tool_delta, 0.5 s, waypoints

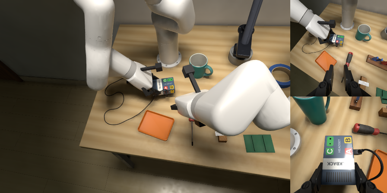R -74 764 482, 57 82 0, 7 -5 -100, 65. L 43 581 303, -23 79 56, 96 8 27, 24. Camera 1615, -13 86 49, 99 15 0

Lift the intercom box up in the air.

R552566463484498463490 L501501553500500500500
